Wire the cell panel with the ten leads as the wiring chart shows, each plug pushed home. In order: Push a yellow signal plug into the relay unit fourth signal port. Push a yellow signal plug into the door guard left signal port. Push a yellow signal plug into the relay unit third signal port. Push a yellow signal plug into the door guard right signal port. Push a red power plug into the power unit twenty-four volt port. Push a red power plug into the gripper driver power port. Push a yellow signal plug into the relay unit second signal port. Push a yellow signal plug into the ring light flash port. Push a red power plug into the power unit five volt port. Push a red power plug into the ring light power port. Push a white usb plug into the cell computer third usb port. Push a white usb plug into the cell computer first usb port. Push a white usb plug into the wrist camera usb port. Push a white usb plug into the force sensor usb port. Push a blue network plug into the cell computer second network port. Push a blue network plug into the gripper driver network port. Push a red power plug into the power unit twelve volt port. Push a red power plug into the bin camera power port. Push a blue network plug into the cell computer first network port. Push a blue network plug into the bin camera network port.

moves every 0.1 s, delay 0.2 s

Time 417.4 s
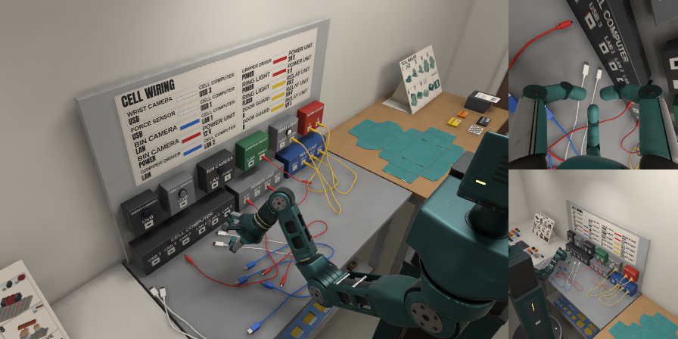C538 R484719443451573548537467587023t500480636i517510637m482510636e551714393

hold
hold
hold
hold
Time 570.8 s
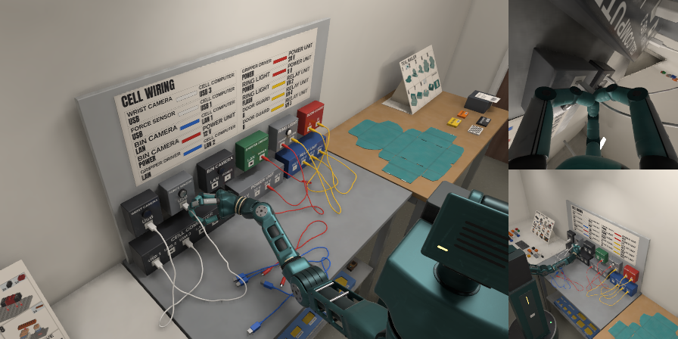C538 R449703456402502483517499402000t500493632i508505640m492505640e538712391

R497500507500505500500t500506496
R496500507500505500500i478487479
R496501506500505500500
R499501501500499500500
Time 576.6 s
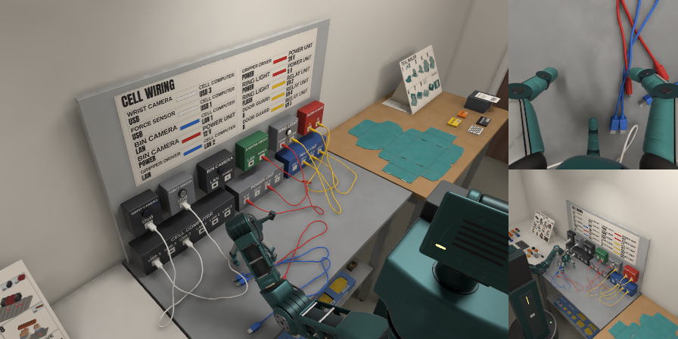C538 R501738441519597511502511401119t500432653i559534653m442534652e527720376

R481502480m499501500
R482502480m498501500
R482502479
R483502478m497502500
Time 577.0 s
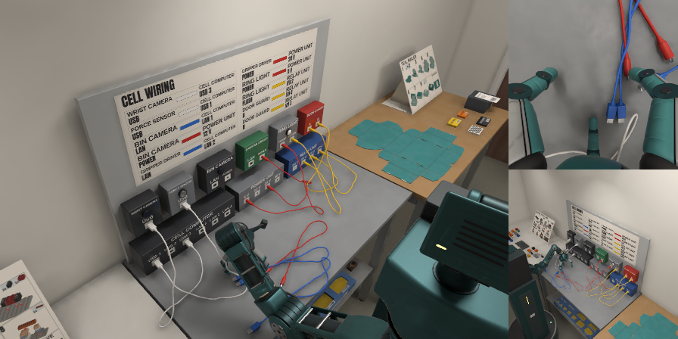C538 R494739433519597512502512401118t500432653i559534653m443533652e524721371

R483501477m496502500
R484501476m496503500
R484502477m496503500
R486502480
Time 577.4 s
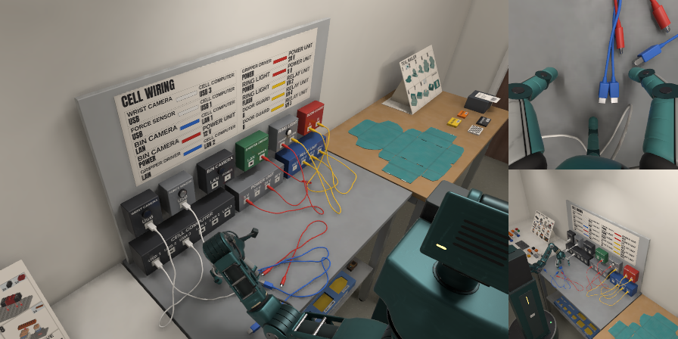C538 R487739424519598512502511401118t500432653i559534653m443533653e520722366

R489501484m496503500
R497495495
R506489505m496502499
R514485513m500500499
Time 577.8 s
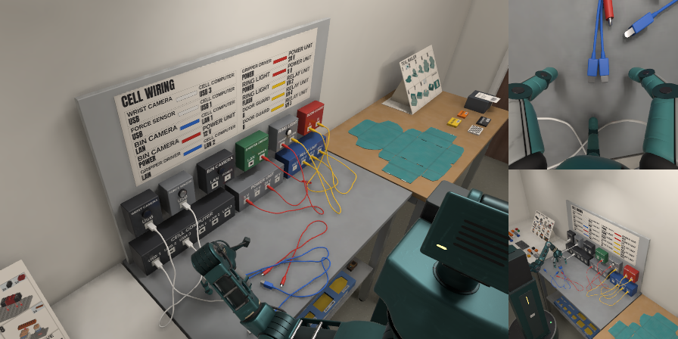C538 R481739415519598512502512401119t500432653i559534653m441534653e517722362

R520485516m502499500
R527489517
R533495516m502499500
R535498516
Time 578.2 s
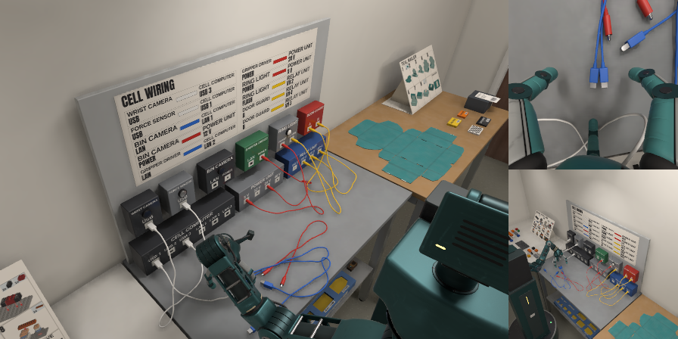C538 R486734420519597512502511401121t500432653i559534653m439535652e518720365

R535498517
R534498516
R531499514
R523499511
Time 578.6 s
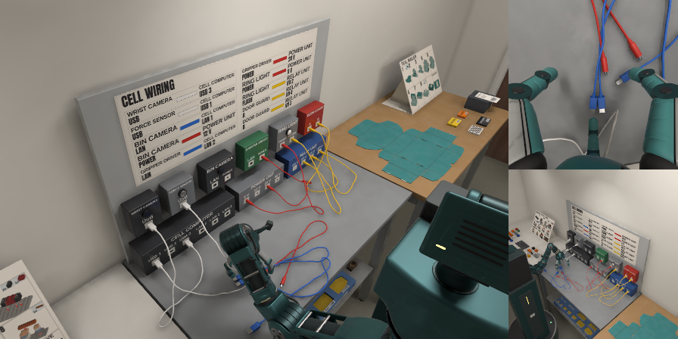C538 R500732427519597511502511401120t500432653i559534653m441534652e525723370

R514499507
R506500503
hold
hold
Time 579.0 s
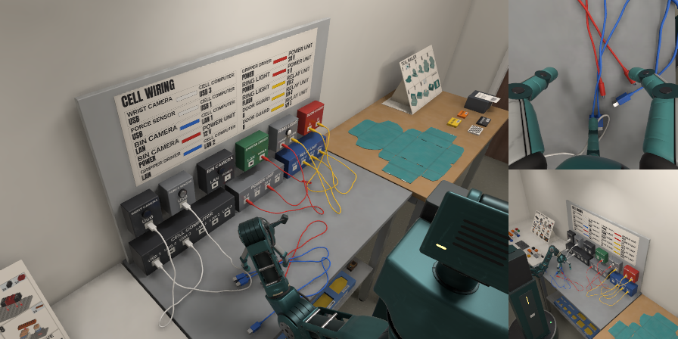C538 R511732432519597511502511401120t500432653i559534653m441534652e530725374

hold
hold
hold
R499500499
hold
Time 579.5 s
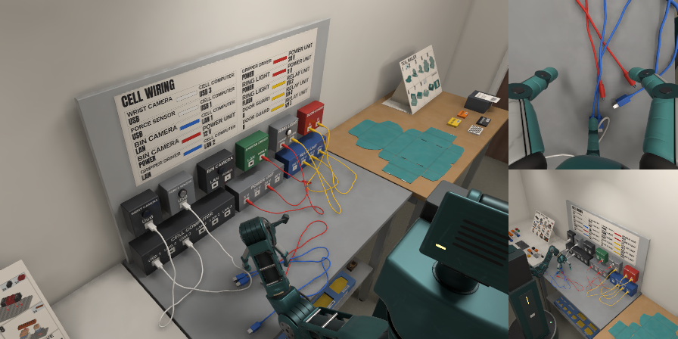C538 R511732433520597512502511401120t500432653i559534653m441534652e531725374

hold
hold
R501506500
R501512501
R500515501
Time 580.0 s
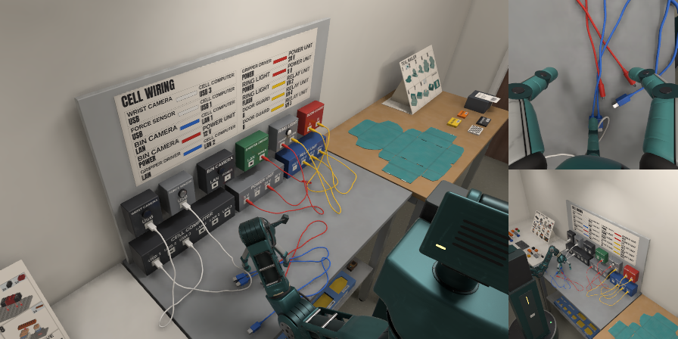C538 R511732432520597512502511401120t500432653i559534653m441534652e530725374

R500514500
R500512500
R500508501
R498505506
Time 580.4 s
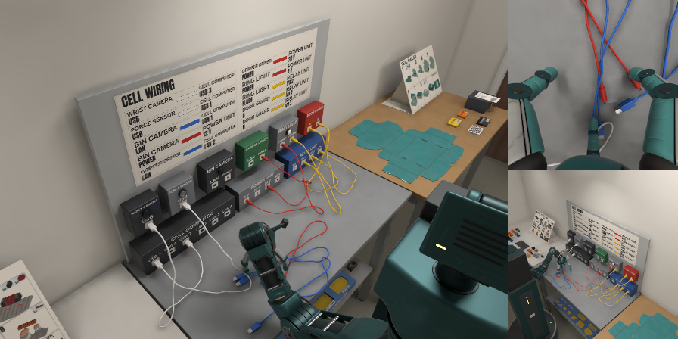C538 R511738433520597511502511401119t500432653i559534653m441534652e532728372

R495505512
R493504516m499500501
R493504516
R494504517
